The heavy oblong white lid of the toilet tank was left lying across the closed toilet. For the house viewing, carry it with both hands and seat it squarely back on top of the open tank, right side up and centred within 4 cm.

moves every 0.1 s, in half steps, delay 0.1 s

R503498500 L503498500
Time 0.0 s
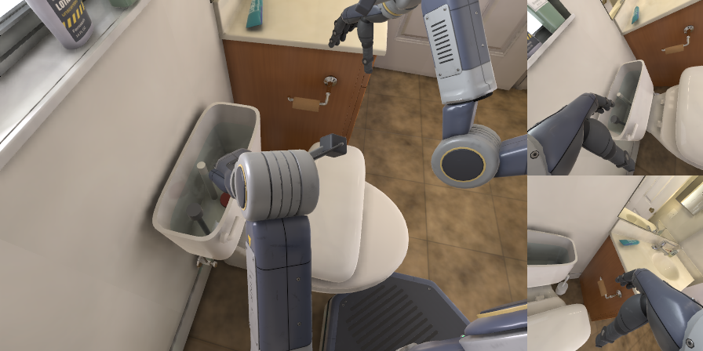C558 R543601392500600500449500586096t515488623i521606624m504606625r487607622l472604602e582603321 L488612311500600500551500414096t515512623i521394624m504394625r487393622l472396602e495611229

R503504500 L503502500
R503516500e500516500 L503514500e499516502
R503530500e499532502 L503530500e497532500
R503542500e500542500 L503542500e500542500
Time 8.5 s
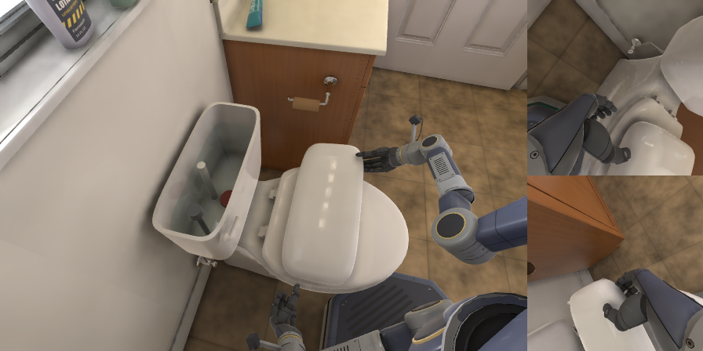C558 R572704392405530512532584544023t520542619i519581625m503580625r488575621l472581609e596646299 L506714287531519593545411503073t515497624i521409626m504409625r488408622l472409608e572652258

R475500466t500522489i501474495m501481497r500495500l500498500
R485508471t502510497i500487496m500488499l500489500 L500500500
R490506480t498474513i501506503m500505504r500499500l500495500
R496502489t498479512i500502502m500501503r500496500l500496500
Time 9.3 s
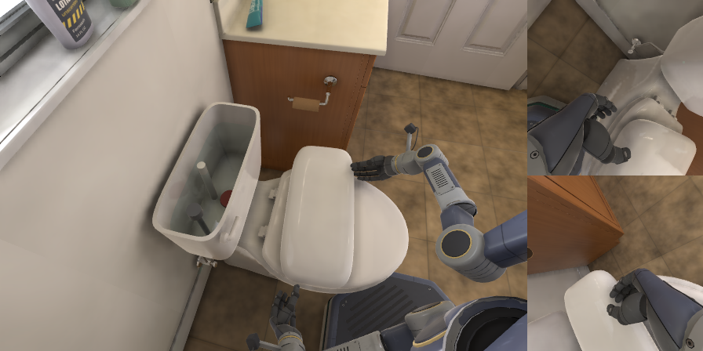C558 R567704386405530512532584545010t515538624i521564625m504562625r488566621l472569609e595646292 L506714286531519593545411503073t515497624i521409626m504409625r488408622l472409608e572652258

Ri500496500m500495500r500495500l500494500
Rt500503500i500495500m500495500r500495500l501494500
R503498500t500491500i500502500m500505500r499500500l501500500 L500500500500498500500
R509500502t500481500i500512500m500514500r500510500l501509500
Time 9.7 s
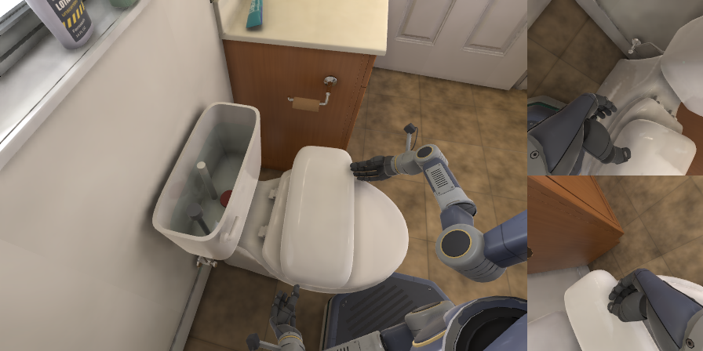C558 R567704386405530512532584545003t515540624i521558625m504557625r488560622l473562609e595646292 L505714287531519593545411503073t515497624i521409626m504409625r488408622l472409608e572652258

R515500504500498503500t500474500i500521500m500520500r500517500l500516500 L503498500
R518500506t500473500i500525500m500521500r500522500l499524500 L503496500500498503500
R520502507500498503500t500479500i500520500m500521500r500516501l500518499
R518504509499496504500r500513500 L502498501499496502500
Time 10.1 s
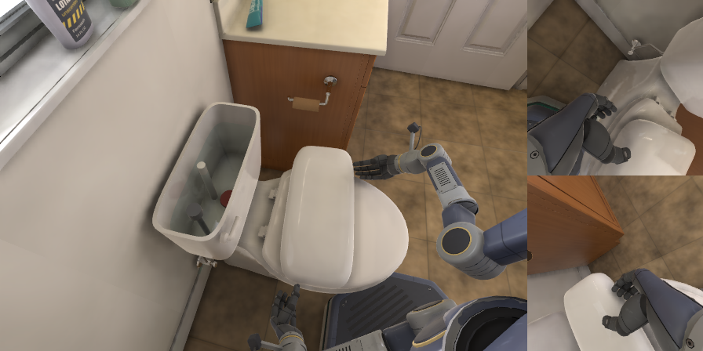C558 R570704387405528510529584545061t515509625i521586626m504583626r487584622l472588610e597647295 L506714287529519594546411504073t515497624i521409626m504409625r488408622l472409608e573651259

R517506510l501504499 Le508496496
R515508514500498503500 L503498500502498501500
R512510514500498503500 L503498500502498501500e509498492
R508512513500498503500l499503499 L502498501499496502500
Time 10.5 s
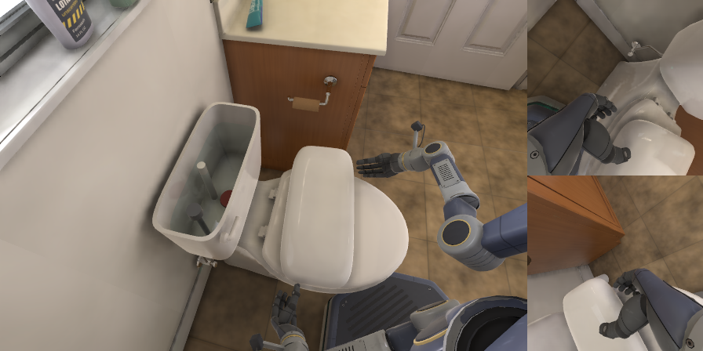C558 R573706390404526508526585545072t515503625i521590625m504590625r487590622l473590609e599648300 L506713287527519594546411505073t515497624i521409626m504409625r488408622l472409608e575651258

R505514514499498504500 L502496501
R502514514500498503500 L503496500500498503500
R502514514500498503500 L503498500
R500514513500496503500 L502498501502498501500
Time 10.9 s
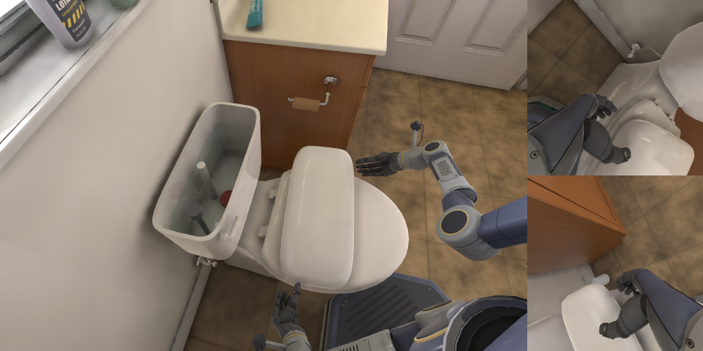C558 R574709393403523506523586546072t515503625i521590625m504590625r487590622l473591609e600648305 L506713287525520595547412506073t515497624i521409626m504409625r488408622l472409608e576650258

R499516512500498503500 L502498501500496500500
R497514510500498503500
R498508509 L501498498500498503500
R499504504 L501498498
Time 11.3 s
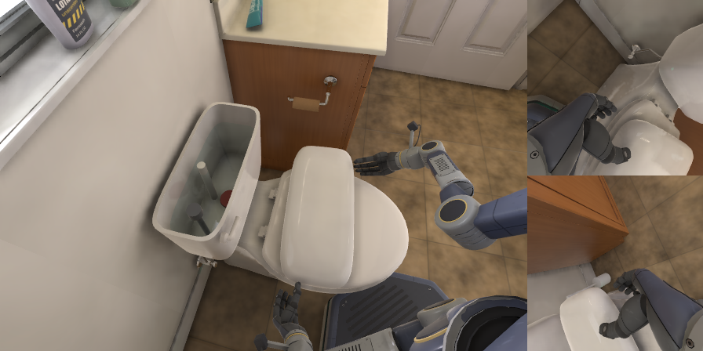C558 R573712396402521504521586546072t515503625i521590625m504590625r487590622l473591609e601648310 L506713287523520595548413507073t515497624i521409626m504409625r488408622l472409608e577649259

L500498500500500500500
hold
hold
R474498501 L501500498
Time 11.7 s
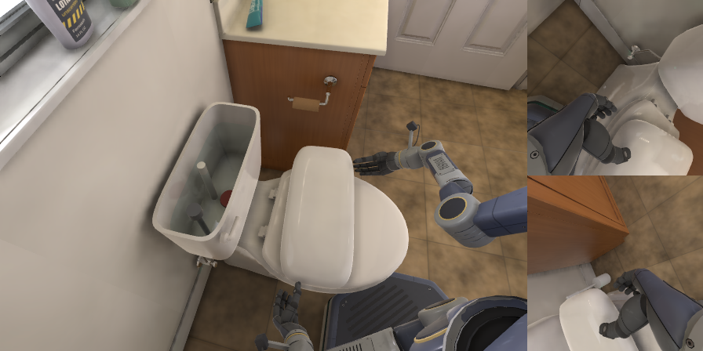C558 R573713396402521504521586546072t515503625i521590625m504590625r487590622l473591609e601648311 L506713288523520595548412507073t515497624i521409626m504409625r488408622l472409608e577649259

R452498501t500503500i500496500m500496500r500496500l500496501
R452498501t500504500m500495500r500495500l500495501
R463498499t500504500i500495500m500495500l500497500
R480498500t500504500i500495500m500495500r500495500l499501499
